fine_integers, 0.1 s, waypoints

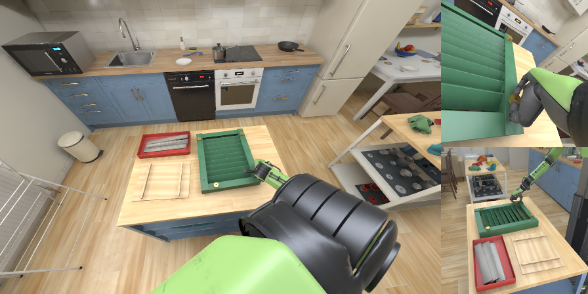R 335 -446 54, 0 0 -100, 65 -76 0, 9, tips 16 31 106, 19 66 109, 7 44 72, -10 41 64. Base. Head -35 52. Camera 111 -43 818, 51 -35 -79, -57 -82 0
33516,-44610,5432,29468,10861,13,902,1600,3083,10646,1861,6551,10867,652,4419,7178,-997,4149,6376,0,0,0,-6093,9061

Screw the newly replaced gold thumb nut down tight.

33614,-44648,5451,29579,10580,-20,1505,1941,2735,10547,1694,6988,10756,653,4422,7114,-995,4150,6348,12,-1,5,-6082,9060
